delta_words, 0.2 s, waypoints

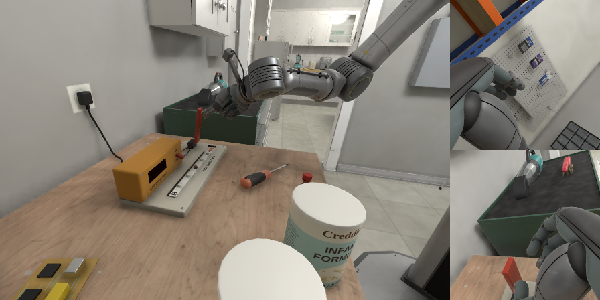R -53 170 647, -76 62 20, 26 0 97, 24, tips 20 26 128, 20 85 130, 8 51 88, -12 48 78, -25 47 70. L 483 59 -171, -98 -17 6, -2 42 91, 114, tips 18 13 147, 25 -124 148, 5 -124 149, -15 -125 145, -33 -123 122. Camera 315, 1 42 91, 100 -3 0

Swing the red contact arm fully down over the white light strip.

R left 14 down 5 away 5 close 1t500500501i500499500m500500500r500500501l500500500 L right 0 tipaway 0
